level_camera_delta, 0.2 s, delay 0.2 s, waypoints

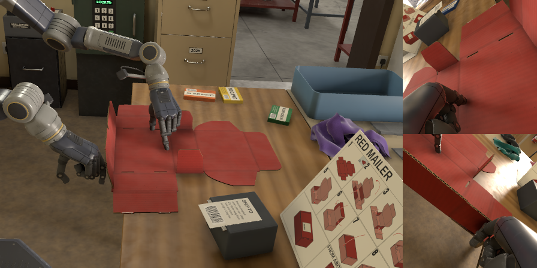R -225 652 901, 0 100 -2, 99 0 13, 44, tips 15 7 120, 15 89 125, 6 44 74, -10 40 66, -22 39 60. L -63 663 1154, 0 100 0, -43 0 90, 72, tips 15 13 123, 15 -106 124, 6 -44 74, -10 -40 66, -21 -39 60. Base. Camera 675, 4 49 87, 100 -9 0

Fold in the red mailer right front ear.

R542489515503500499474t502519487i501480482m500500499r500500500l500500500 L496514501500500500485t499488503i502498499m500500501r500500501l500500501 B500500500
